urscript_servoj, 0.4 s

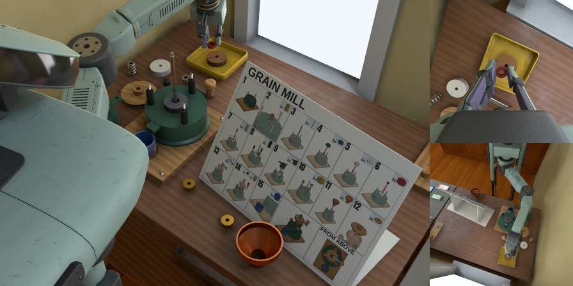R joints -35 97 86 54 95 83 147, 952 102 83, 27 7 -96, 23 -97 0, 22. Torso joints 612. Base. Camera -172 -460 1004, 61 30 -73, 44 -90 -1
servoj([-0.6090, 1.6876, 1.5091, 0.9511, 1.6662, 1.4572, 2.5661])
rq_move(208)
set_torso([0.612])
set_base([0.000, 0.000, 0.0000])

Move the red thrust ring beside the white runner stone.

servoj([-0.8521, 1.7184, 1.4853, 1.1958, 1.6457, 1.4931, 2.4437])
rq_move(218)
set_base([0.000, 0.000, 0.0001])
